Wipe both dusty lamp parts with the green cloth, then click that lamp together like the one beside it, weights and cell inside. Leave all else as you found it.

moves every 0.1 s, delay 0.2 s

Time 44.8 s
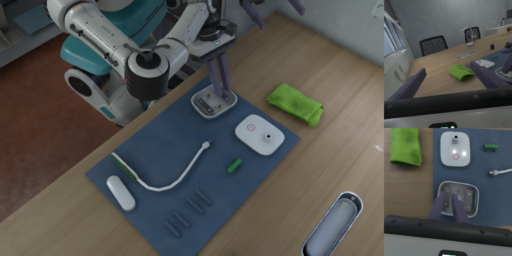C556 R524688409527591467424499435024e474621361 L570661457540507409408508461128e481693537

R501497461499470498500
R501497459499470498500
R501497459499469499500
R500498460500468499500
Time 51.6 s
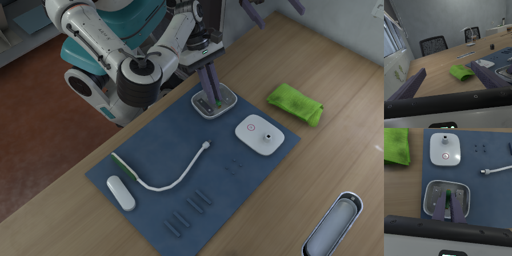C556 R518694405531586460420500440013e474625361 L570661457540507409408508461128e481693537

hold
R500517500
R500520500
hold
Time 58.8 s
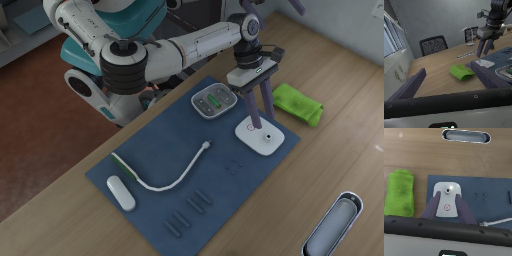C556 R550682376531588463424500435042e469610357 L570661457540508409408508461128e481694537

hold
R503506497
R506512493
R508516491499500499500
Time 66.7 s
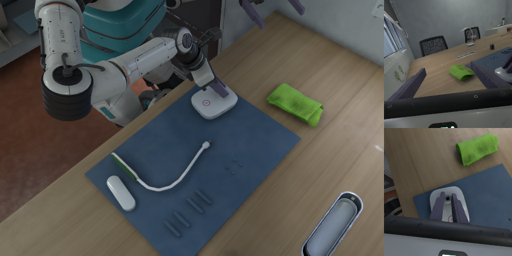C556 R524690411550585514529499404020e444614345 L570661457540507409408508461128e481693537

hold
hold
R499508500
R499502500501501503514
R499501500
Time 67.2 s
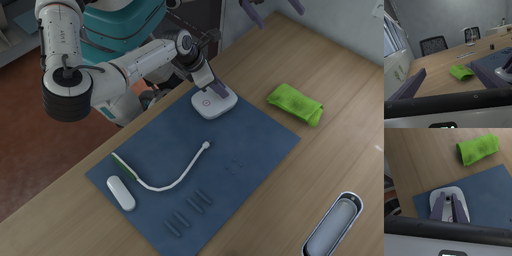C556 R525691411550585515529500404020e444615345 L570661457540507409408508461128e481693537

hold
hold
R500498500
R500490500
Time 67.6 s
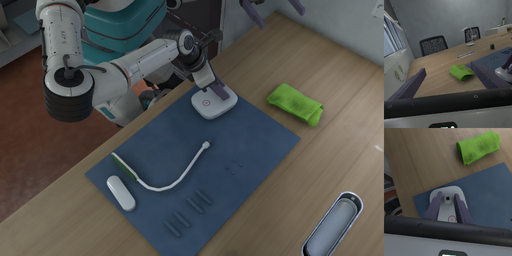C556 R524691411548586515528501404034e445615345 L570661457540507409408508461128e481693537

R499482497500499499492
R495482488500496499500
R491486478501493498500
R487492467501489497500
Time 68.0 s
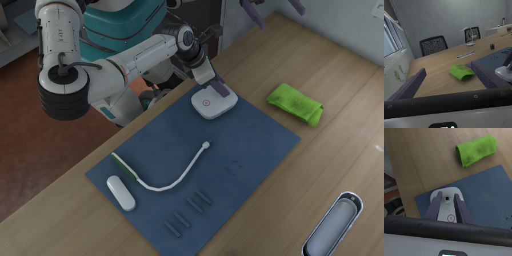C556 R523685408548586516531501405025e440612344 L570661457540507409408508461128e481693537

R482498458502486497500
R480501453502484496500
R480501452502482496500
R480501453502482497500
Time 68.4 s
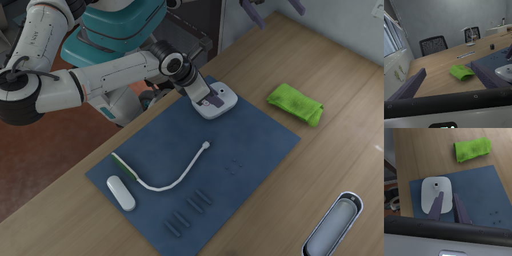C556 R516683391549583528548501412026e416614342 L570661457540507408408508461128e481693537

R480501454503483497500
R479501454503484497500
R480501456503484497500
R482501461503485497500
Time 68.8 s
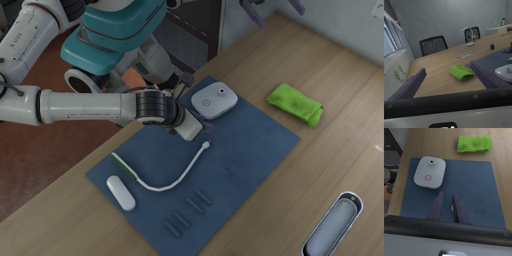C556 R508683370544579543568502427026e404617344 L570661457540507409408508461128e481693537

R486502469502487498500e509499497
R493505481501491499500e511498496
R499508493501495499500e510500497
R500507499e504501499
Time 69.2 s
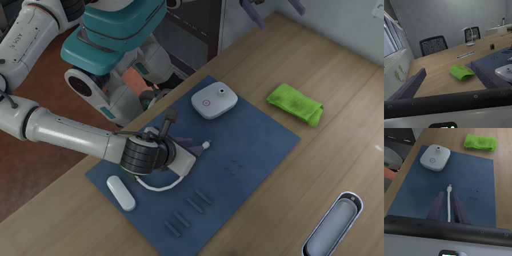C556 R502684357537576554581502441026e407616344 L570661457540507409408508461128e481693537

R500503500499499500500
hold
hold
R505507506501500499500
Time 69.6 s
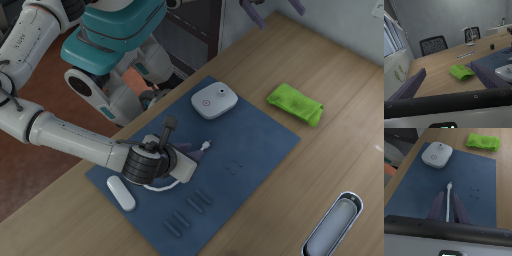C556 R502686356536575555582502443026e408617343 L570661457540507409408508461128e481693537

R510514511501499498500
R511518513
R510516512501500499500
R508514511
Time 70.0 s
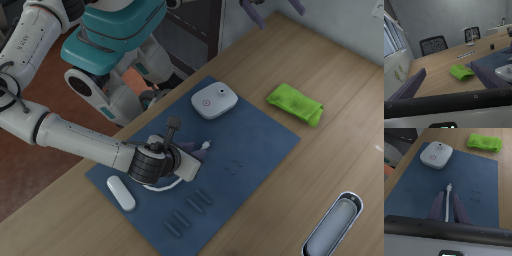C556 R505691360537574556583501444026e412618343 L570661457540508409408508461128e481693537

R506512509
R504507505
hold
hold
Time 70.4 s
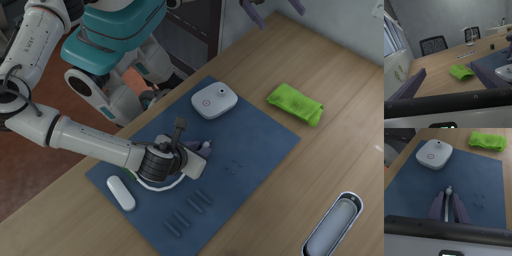C556 R508696364538574556582501443026e414619342 L570661457540508409408508461128e481693537

R500499500500500500474
hold
R500500500
hold
hold
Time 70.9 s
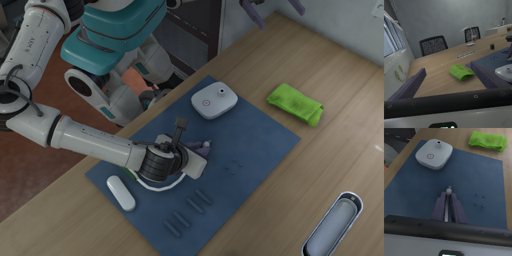C556 R508696364538574556582501443007e414619342 L570661457540507409408508461128e481693537

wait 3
R500492500499499499500
R501482502497498498500
R503476505491496496500
R505476509485494493500
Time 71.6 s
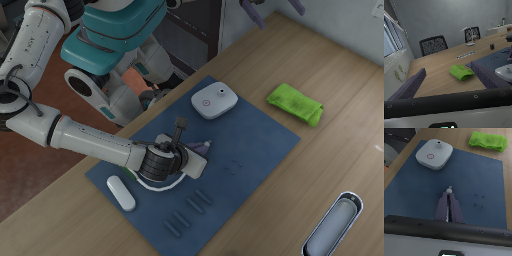C556 R508694364538574556583500444006e413618343 L570661457540508409408508461128e481693537

R507480515479491491500
R508484519475489491500
R509487522473488491500
R510489523473488492500
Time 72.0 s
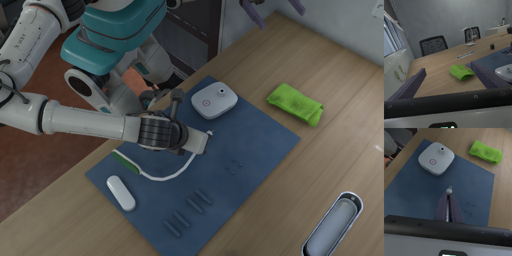C556 R510684369541582540587477457006e408615343 L570661457540507409408508461128e481693537

R511489525473488494500e521489497
R510490526472487497500e534485496
R510490526471487498500e546483498
R511491526471488499500e558481502
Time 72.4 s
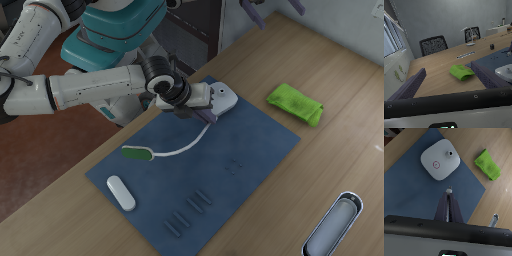C556 R515679380546588513589456487006e417611342 L570661457540507409408508461128e481693537

R510491527472489502500e570477509
R509492527472489504500e579473521
R509493528472488506500e583474534
R508493530472489508500
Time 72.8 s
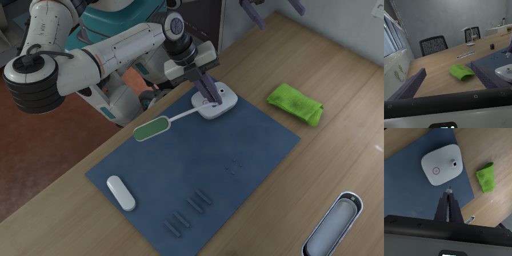C556 R519675392546587483588458523006e446601347 L570661457540508409408508461128e481693537

R507494528472489511500
R506495524473489512500
R503499520475490513500e549487560
R502505517479492513500e537486559
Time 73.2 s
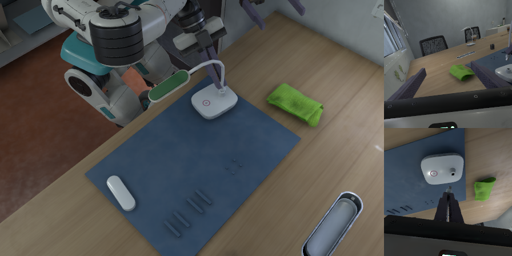C556 R522673404540579454585486550006e478593370 L570661457540508409408508461128e481693537

R502510512486495510500e524494543
R501513506493497505500e514504524
R500510502498498502500
R500504501
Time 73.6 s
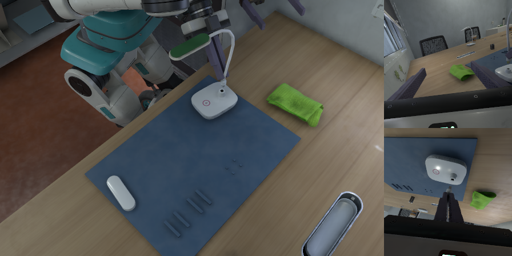C556 R523675410533570437580514558006e490590389 L570661457540507409408508461128e481693537

hold
hold
R500505501500501500500
R499510502
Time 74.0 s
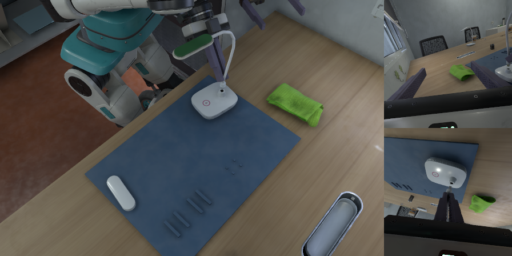C556 R523677410534570437579515559006e490591389 L570661457540508409408508461128e481693537

R499512501
R500511500
R500510500500501500500
R500511501
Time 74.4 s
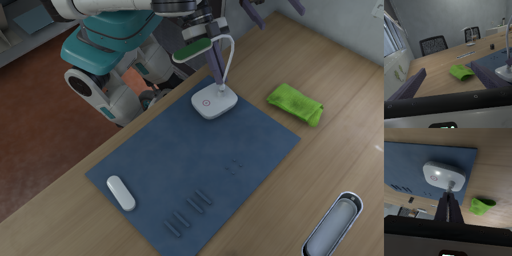C556 R523682410533570437580515558006e492594390 L570661457540508409408508461128e481693537

R500511500
R500513500
R500514500
hold
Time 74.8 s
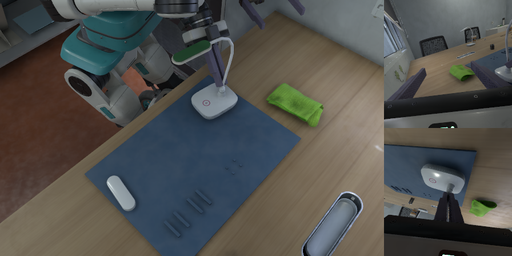C556 R523683411533568435581515557006e493596392 L570661457540507409408508461128e481693537

hold
R499507501
R499502501503499503518
R499501501
hold
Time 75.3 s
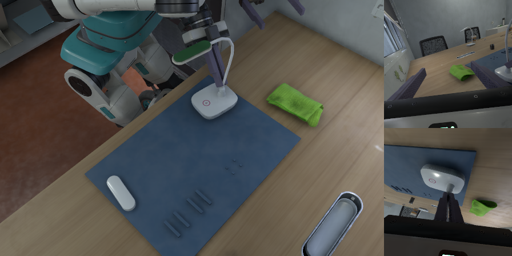C556 R523683410533568435581515557006e493596392 L570661457540507409408508461128e481693537

hold
hold
hold
R500499501
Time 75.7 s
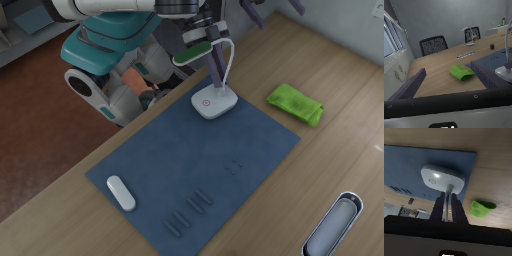C556 R523684411532570436580516558024e493596391 L570661457540507409408508461128e481693537

R497492507
R493483513501501499500
R489471517504504497500e494473510
R485461518506507496500e486456510
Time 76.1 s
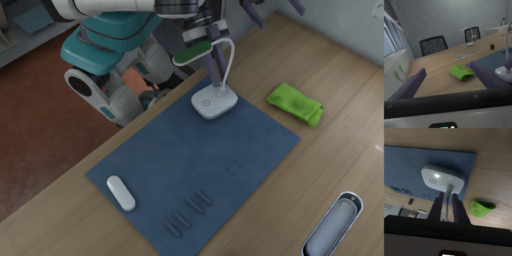C556 R522681413532570436580516558024e492594392 L570661457540508409408508461128e481693537

R483454515509509496500e478454502
R482452510511512495524e474463488
R483452503512515493500e472472478
R483454497513517493500e469478473
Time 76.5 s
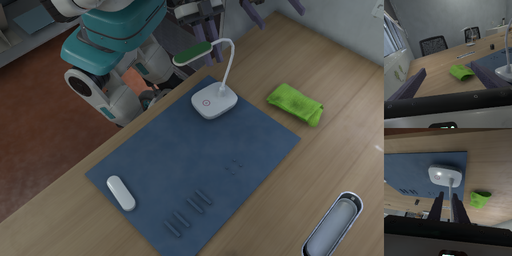C556 R515664420530575441587505550024e484576393 L570661457540507408408508461128e481693537

R482455491514519492500e462480469
R480456486514521492500e452475471
R479459481515523491500e447479470
R478463477515525490500e448491466
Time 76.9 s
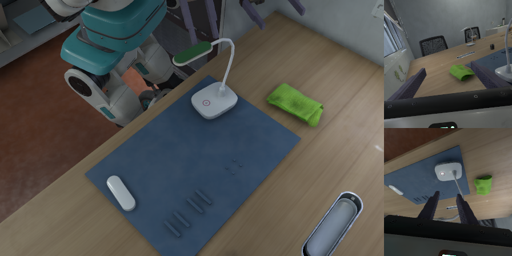C556 R507644418525583450596486524048e467566380 L570661457540507408408508461128e481693537

R478471472514526491500e451502465
R479478468514526491500e452510467
R479485465512527491500e453515469
R478492462511527492500e455520472
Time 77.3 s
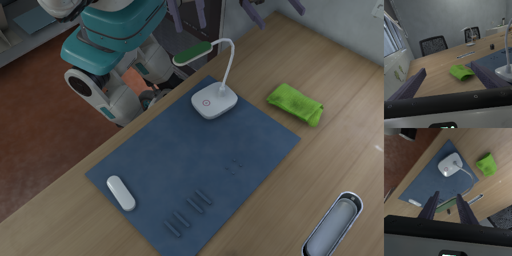C556 R498629407521590462594471483048e444566365 L570661457540507408408508461128e481693537

R479499459510527493500e456525474
R479504457509527493500
R479510457507526493500
R480514456506526492500
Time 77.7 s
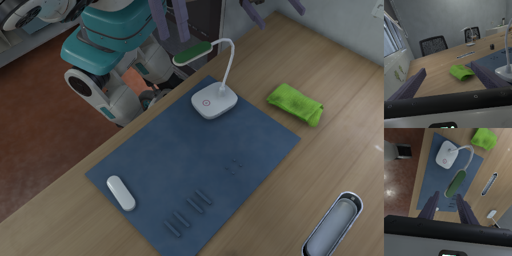C556 R489626390519594471575467442048e425577353 L570661457540507408408508461128e481693537

R480519456505525493500
R479523457505524493500
R480526458504524493500
R481528460504524492500
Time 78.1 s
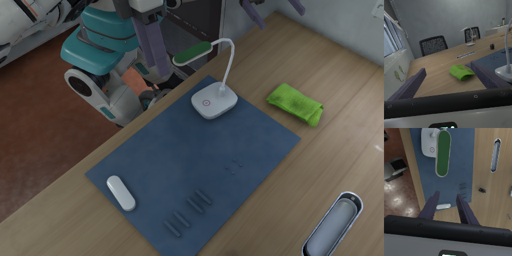C556 R480633371519595473543468416048e407596346 L570661457540507408408508461128e481693537

R481530462503524492500
R481531464502525492500
R481533466502525491500
R480535469502525490500e465543521
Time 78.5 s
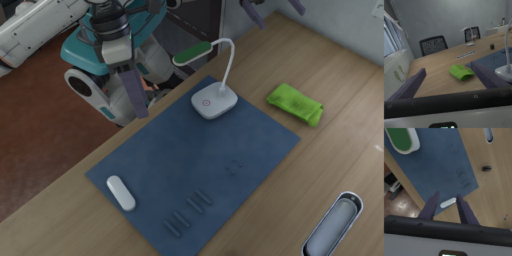C556 R471646354520594473506471405048e392615348 L570661457540508408408508461128e481693537

R479536473502525489500e467544526
R480536477502525488500e468542531
R478539482502525487500e467541539
R476540487501526486500e467540548
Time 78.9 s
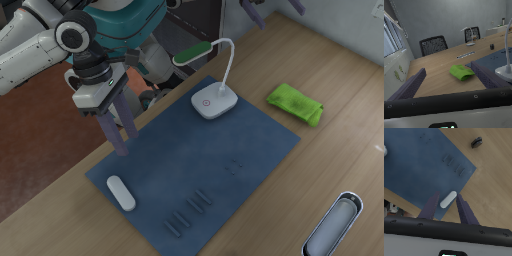C556 R463661341524592468466478409048e377634360 L570661457540508408408508461128e481693537

R477537493501526485500e471537553
R481531498502524485500e475525551
R488525499502517489500e480508536
R495519499501509494500e486495519
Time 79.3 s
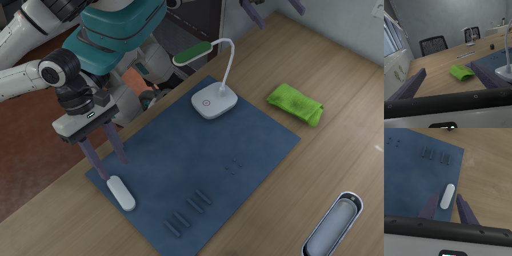C556 R453678336530587461430492429048e364649381 L570661457540507408408508461128e481693537

R498511499500504498500e493494507
hold
R500500500
hold
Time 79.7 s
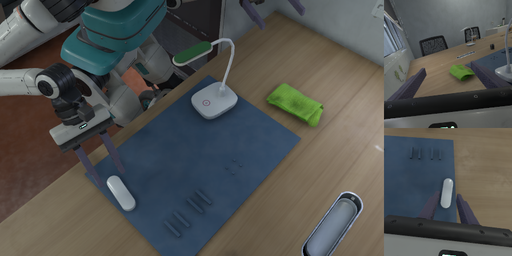C556 R451685335532585458421499439048e361648386 L570661457540508409408508461128e481693537

R501501499
R504509496501500500500e501492493
R508517492502500501500e501485485
R509521491503500501500e503488484
R508520492
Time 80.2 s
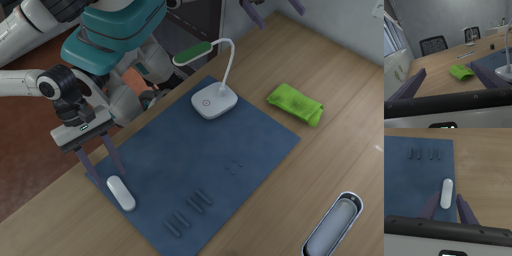C556 R452687334531585458421499439048e361644383 L570661457540507409408508461128e481693537

R507516492
R505513494
R503508496
R501503499
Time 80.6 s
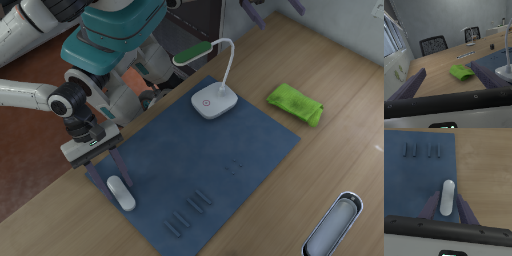C556 R455695330531587460421500439048e363643378 L570661457540508409408508461128e481693537

hold
R500500500500500500460
R500500500500500500460
R500500500500500500460
hold
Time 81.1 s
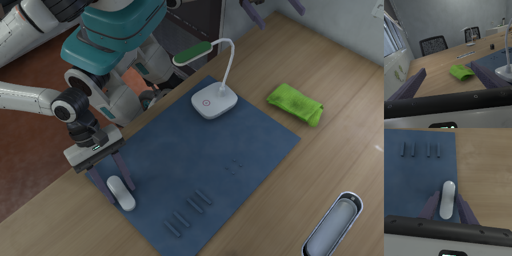C556 R456697330531587460421500439048e363643378 L570661457540507409408508461128e481693537

R500500500500500500464
hold
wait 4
R500490501500499500500
R502481502500498500500e501500498
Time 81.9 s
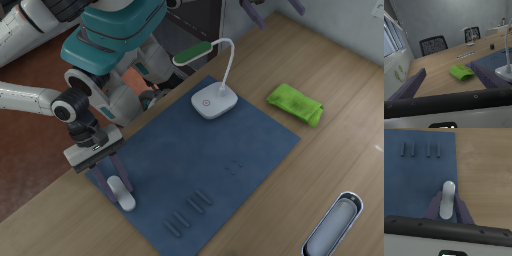C556 R456697330531587460421500439035e363643378 L570661457540507409408508461128e481693537

R506474505500495500500e502499496
R511471508500491500500e503498493
R516470514499486499500
R522470519499481499500
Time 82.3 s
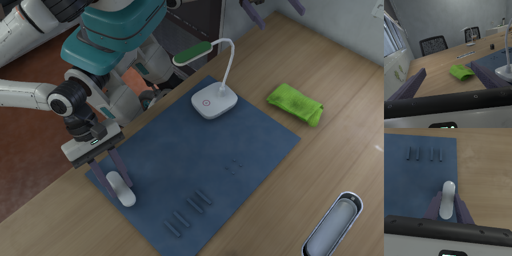C556 R457688331533586462425500434035e364642376 L570661457540507409408508461128e481693537

R526468522500477499500
R528466524500474499500e513493481
R527465524500473499500e518491478
R526465523500473500500e519487475
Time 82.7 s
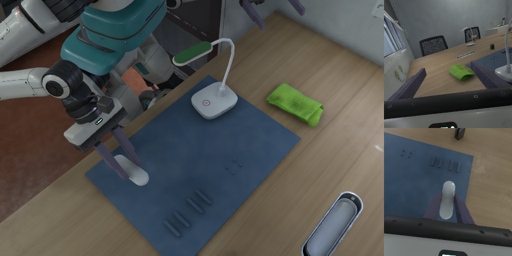C556 R467674340544586473448500415035e368639370 L570661457540507409408508461128e481693537

R525465523500473500500e522482474
R525464524500474500500e524478474
R525463524501474501500e527473473
R525464525501474501500e529469475
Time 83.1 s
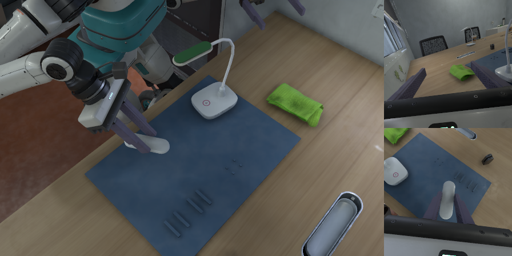C556 R478658350551586492486499401035e377631359 L570661457540507409408508461128e481693537

R526464525500475500500e531467478
R525465526500476500500
R524467527500478500500
R524469527500480500500
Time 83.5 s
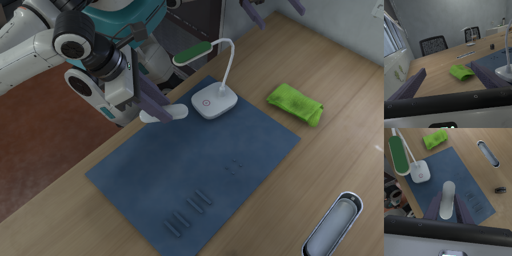C556 R489642361549586512524500403035e391616349 L570661457540507409408508461128e481693537

R523472527500481500500
R521476528500482500500
R515486525501488499500
R508495520501494499500
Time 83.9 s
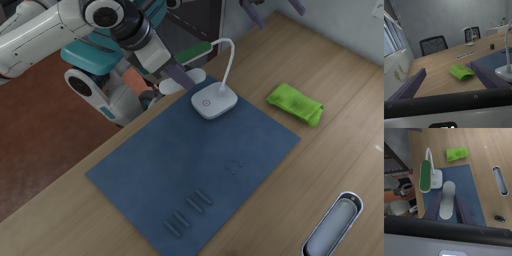C556 R499629373542587526553500415035e406602345 L570661457540507409408508461128e481693537

R503500511
hold
R500500500
hold
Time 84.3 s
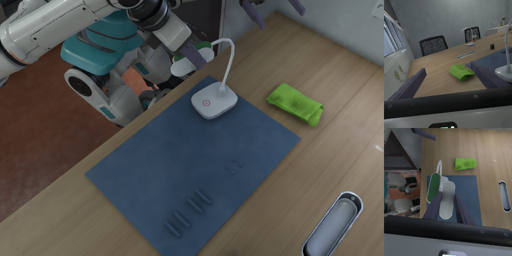C556 R503627381540586530560500420035e409600345 L570661457540507409408508461128e481693537

R500500501
R500501508
R500502517500501500500
R500502527e502493501
R500503533500501500500e504489502
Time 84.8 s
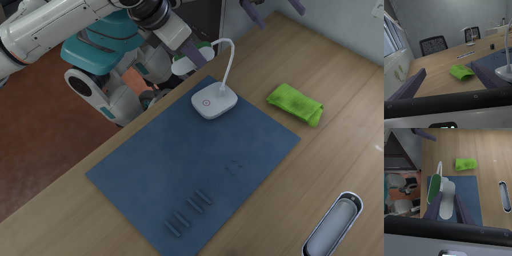C556 R502627383540586530559500420035e409599345 L570661457540508409408508461128e481693537

R499508526
R500512515
R500512506
R500511502
